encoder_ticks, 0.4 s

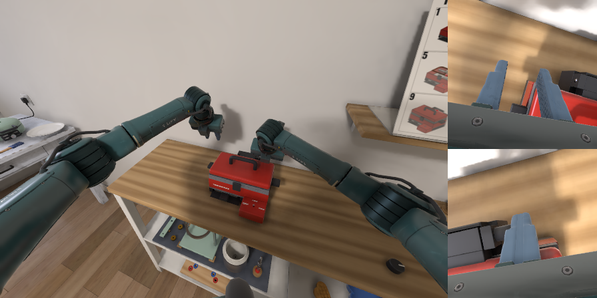R joints 67 17 -65 72 -144 86 65, 643 -126 102, 48 -15 -86, -31 -95 0, 0. L joints 80 16 -70 61 -121 74 30, 684 91 177, 49 -12 -87, -21 -98 2, 36. Torso joints 438. Base. Head 4 36. Camera 116 6 522, 81 6 -58, 7 -100 0
2812,2243,1305,2868,410,3025,2786,0,2958,2235,1257,2747,669,2888,2393,36,438,0,0,2048,2096,2453

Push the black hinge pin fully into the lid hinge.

2806,2266,1310,2893,419,3024,2781,40,2958,2235,1257,2747,669,2889,2393,36,438,0,0,2048,2096,2455
